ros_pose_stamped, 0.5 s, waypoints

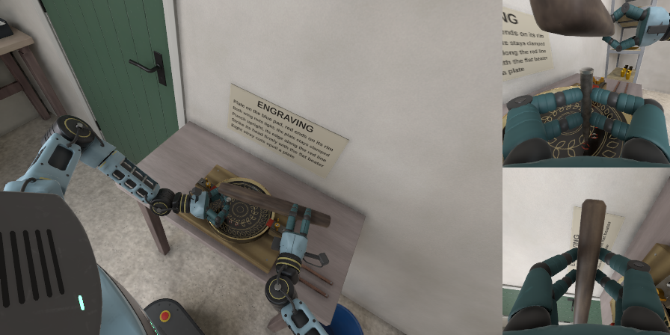R 556 -93 232, 91 41 0, 8 -18 -98, 18, tips 18 -14 130, 19 20 130, -19 17 130, -19 -18 131. L 478 89 121, 67 -74 1, -74 -67 -1, 6, tips 19 11 108, 19 -11 107, -19 -11 107, -19 11 107. Base. Camera 159 -158 855, 52 34 -79, 68 -72 13
right_pose: {position: {x: 0.5564, y: -0.0926, z: 0.2321}, orientation: {x: -0.629, y: 0.322, z: -0.441, w: 0.553}}
right_gripper: {position: 0.0179}
right_thumb: {thumb_x: 0.0184, thumb_y: -0.0139, thumb_z: 0.1301}
right_index: {index_x: 0.0186, index_y: 0.0202, index_z: 0.1301}
right_middle: {middle_x: -0.0186, middle_y: 0.0168, middle_z: 0.1300}
right_ring: {ring_x: -0.0186, ring_y: -0.0181, ring_z: 0.1311}
left_pose: {position: {x: 0.4776, y: 0.0893, z: 0.1208}, orientation: {x: 0.643, y: -0.288, z: 0.650, w: 0.284}}
left_gripper: {position: 0.0058}
left_thumb: {thumb_x: 0.0186, thumb_y: 0.0111, thumb_z: 0.1076}
left_index: {index_x: 0.0186, index_y: -0.0109, index_z: 0.1072}
left_middle: {middle_x: -0.0186, middle_y: -0.0107, middle_z: 0.1070}
left_ring: {ring_x: -0.0186, ring_y: 0.0110, ring_z: 0.1073}
base: {forward: 0.0000, left: 0.0000, turn_left: 0.000}

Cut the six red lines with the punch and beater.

right_pose: {position: {x: 0.5515, y: -0.0887, z: 0.2753}, orientation: {x: -0.608, y: 0.358, z: -0.400, w: 0.584}}
right_gripper: {position: 0.0029}
right_thumb: {thumb_x: 0.0180, thumb_y: 0.0111, thumb_z: 0.1173}
right_index: {index_x: 0.0196, index_y: -0.0275, index_z: 0.0944}
right_middle: {middle_x: -0.0176, middle_y: -0.0240, middle_z: 0.1020}
right_ring: {ring_x: -0.0176, ring_y: 0.0298, ring_z: 0.0894}
left_pose: {position: {x: 0.4776, y: 0.0902, z: 0.1209}, orientation: {x: 0.644, y: -0.288, z: 0.649, w: 0.285}}
left_gripper: {position: 0.0000}
left_thumb: {thumb_x: 0.0186, thumb_y: -0.0019, thumb_z: 0.0977}
left_index: {index_x: 0.0186, index_y: 0.0081, index_z: 0.0879}
left_middle: {middle_x: -0.0186, middle_y: 0.0085, middle_z: 0.0878}
left_ring: {ring_x: -0.0186, ring_y: -0.0081, ring_z: 0.0892}
